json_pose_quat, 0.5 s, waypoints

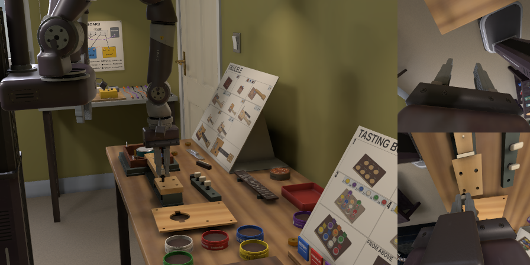R 302 -245 106, 0 0 -100, 100 -2 0, 11. L 127 408 137, 0 0 -100, -54 -84 0, 50. Base. Camera 40 -1588 549, 26 94 -24, 96 -27 -3
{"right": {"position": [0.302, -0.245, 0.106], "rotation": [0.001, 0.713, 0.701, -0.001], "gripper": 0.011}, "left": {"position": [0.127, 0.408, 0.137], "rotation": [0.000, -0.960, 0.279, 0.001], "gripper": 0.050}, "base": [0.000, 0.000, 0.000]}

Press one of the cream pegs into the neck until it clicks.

{"right": {"position": [0.302, -0.243, 0.099], "rotation": [0.000, 0.713, 0.701, -0.002], "gripper": 0.000}, "left": {"position": [0.128, 0.409, 0.137]}}
